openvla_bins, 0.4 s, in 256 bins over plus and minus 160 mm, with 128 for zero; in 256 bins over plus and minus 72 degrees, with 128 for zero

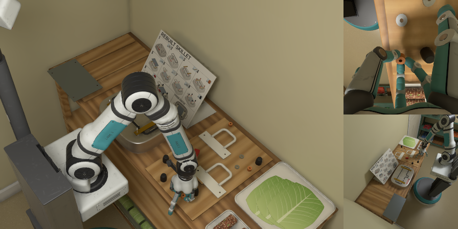R 47 330 1710, -4 66 75, 96 22 -15, 14, tips 0 -15 147, 94 -31 143, 9 12 147, -9 13 147, -91 -29 144. Base. Camera 1556, 4 -66 -75

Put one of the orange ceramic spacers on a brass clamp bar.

113 56 140 128 118 116 1 128 128 128 128 128 128 128 128 128 128 128 128 128 128 128 128 128 128
